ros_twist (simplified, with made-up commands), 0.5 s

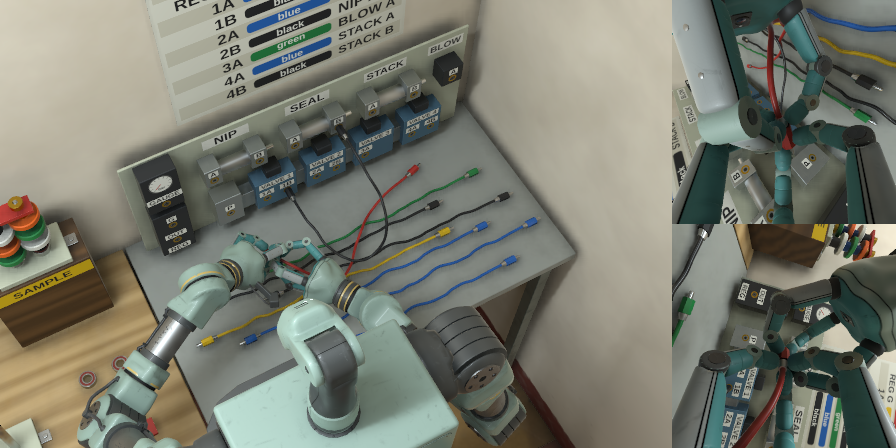R 497 -116 166, 87 50 -2, 14 -21 97, 10, tips 0 -15 133, 10 7 134, -10 6 131. L 517 -113 163, 40 -69 -61, -50 39 -77, 11, tips 0 18 132, 11 -6 132, -8 -6 131. Base. Camera -333 176 1761, 45 -23 -86, -47 -88 -1

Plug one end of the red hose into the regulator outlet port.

right_twist: {linear: {x: -0.003, y: -0.001, z: 0.000}, angular: {x: 0.00, y: 0.00, z: 0.00}}
right_gripper: {position: 0.018}
right_thumb: {thumb_x: 0.000, thumb_y: -0.003, thumb_z: 0.001}
right_index: {index_x: 0.006, index_y: 0.001, index_z: -0.002}
right_middle: {middle_x: -0.006, middle_y: 0.002, middle_z: 0.002}
left_twist: {linear: {x: 0.000, y: 0.000, z: 0.000}, angular: {x: 0.00, y: 0.00, z: 0.00}}
left_gripper: {position: 0.000}
left_thumb: {thumb_x: 0.000, thumb_y: 0.000, thumb_z: 0.000}
left_index: {index_x: 0.000, index_y: 0.000, index_z: 0.000}
left_middle: {middle_x: 0.000, middle_y: 0.000, middle_z: 0.000}
cmd_vel: {linear: {x: 0.000, y: 0.000}, angular: {z: 0.000}}
